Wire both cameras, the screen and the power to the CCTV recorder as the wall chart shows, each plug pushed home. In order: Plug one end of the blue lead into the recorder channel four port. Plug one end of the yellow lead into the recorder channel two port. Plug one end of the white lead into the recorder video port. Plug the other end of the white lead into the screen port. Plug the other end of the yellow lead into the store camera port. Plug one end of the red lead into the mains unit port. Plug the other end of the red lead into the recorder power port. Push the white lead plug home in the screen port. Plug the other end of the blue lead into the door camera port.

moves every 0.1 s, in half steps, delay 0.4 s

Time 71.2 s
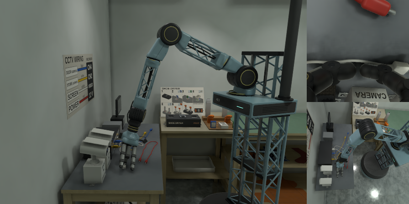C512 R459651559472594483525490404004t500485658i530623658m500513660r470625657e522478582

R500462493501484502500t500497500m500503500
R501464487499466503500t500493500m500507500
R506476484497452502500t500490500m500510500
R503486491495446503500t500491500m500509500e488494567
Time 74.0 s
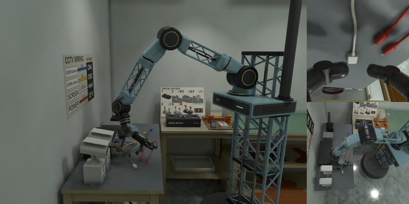C512 R475640553528588462591489540027t500474658i530623658m500524660r470625657e521483575

R501524494
R501514497
R500508500
hold
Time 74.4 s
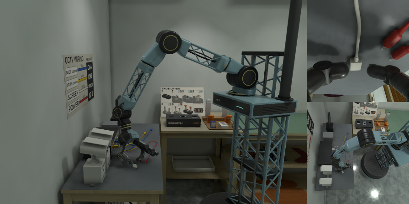C512 R476648547527589462592488537027t500474658i530623658m500524660r470625657e520488571

hold
Rt500501501m500498500
Rt500504501m500495500
hold
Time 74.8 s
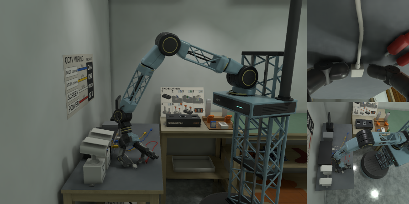C512 R476651547526589462592489537026t500475657i530623658m500524660r470625657e519490571

Rm500495500
Rt500502501m500495500
R503504501t500498501m500499500
Rt500502499i500499500m500493496r500497502
Rt500506497i500496503m500486492r500494506
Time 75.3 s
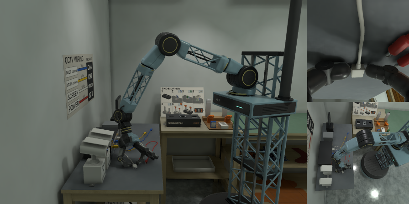C512 R476651547525589462592489537022t500476657i530623658m500522660r470625657e519490571

Rt500511495i500493506m500481489r500493506
R503504501i500493505r500492506
Rt500512495i500493505m500482491r500492506
R503502501i500492506r500492506
R503496501i500492506r500492505
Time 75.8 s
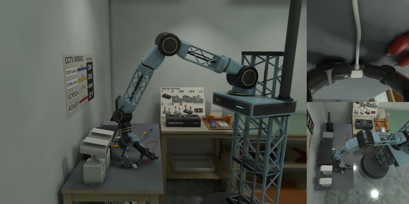C512 R476651547525589462592489537015t500478656i530619662m500517659r470622659e519490571

R501488502t500512494r500492505
R499478503r500492505
R499472503r500492505
R499472503t500509495i500498501m500486493r500492505e507478510
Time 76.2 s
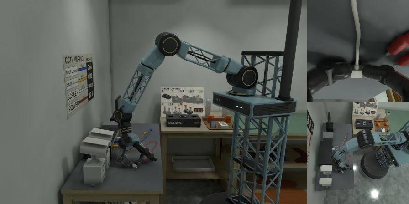C512 R476651547526589462592488537014t500479657i530616665m500516659r470613666e519490571

R499480503t500505497i500498501m500492496r500493504
R499488503m500493497r500496502
Ri500497502r500499500
Rt500506497i500496502m500491496
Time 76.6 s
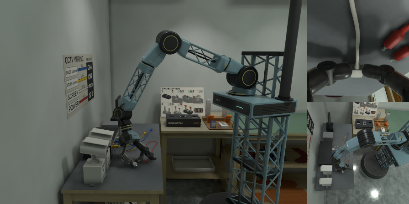C512 R476647547526589462592489537014t500479657i530609670m500516659r470604672e520487571

Ri500497502r500499500
hold
Ri500498501r500497501
R502496503500504500500i500499500
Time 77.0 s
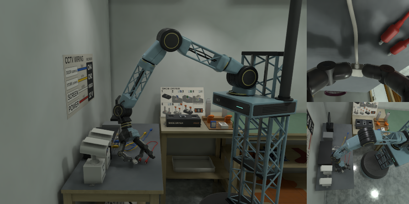C512 R476644547526589462592489537014t500479657i530607671m500516660r470597676e521485572

R506490508500508500500
R514476524499520503500i500499500
R526462541498532504500i500497501
R536448555499544506500t500507497i500496502m500490496
R539442560499550506500t500509496i500496502m500488495
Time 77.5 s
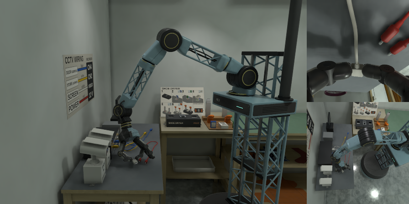C512 R476644547526589462592489537014t500479657i530602673m500516660r470595676e521484572

R540440562498552504500t500510495i500496502m500486493
R540442565499552503500t500511494m500484491
R538444566501552504500t500512494m500482490
R537448567501550504500t500513493i500498500m500480489
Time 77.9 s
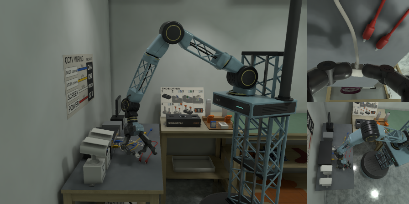C512 R481637555514589457598492515014t500479657i530600674m500516660r470594676e525473580

R528460576502544503500
R517472588501540502500t500513492i500499500
R509484594501536502500m500480488
R506490600502534503500
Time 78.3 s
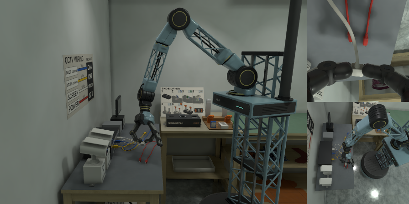C512 R488625568493589455597495477014t500480657i530596676m500516660r470594676e536455594

R504492601502534503500
R506490600502534503500e516488545
R505490599502534503500e516488540
R506492600504534502500
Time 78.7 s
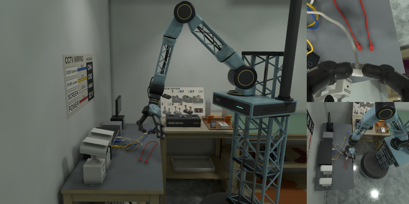C512 R492618583480589460587498451013t500480658i530594676m500516661r470594676e544446605

R503492600504534502500t500512493m500482490
R503490600504534502500t500513492m500480488
R503490600504534502500
R503490600504534502500
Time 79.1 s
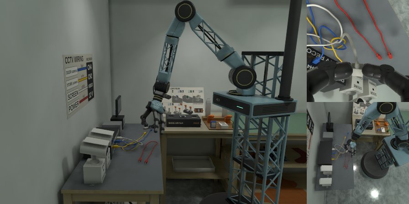C512 R493616607467589468570501429013t500480658i530594676m500516661r470594676e547444614

R502492598504534502500
R503492600504534502500
R498496596504534502500
R492502591504532502500
